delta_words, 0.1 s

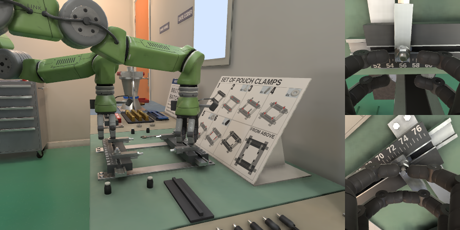R 48 216 696, 0 100 0, -25 0 -97, 8, tips 20 -10 131, 18 13 130, -18 5 129, -18 -5 129. L -222 219 760, 0 100 0, 29 0 -96, 32, tips 18 24 131, 18 -24 130, -18 -24 130, -18 24 130. Base. Camera 273, 0 18 98, 100 -1 0

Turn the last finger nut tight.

R right 0 tipaway 0 close 8t499519485i500473478m500478478r500522478 L right 0 open 1t500500500i500500500m500501500r500500500
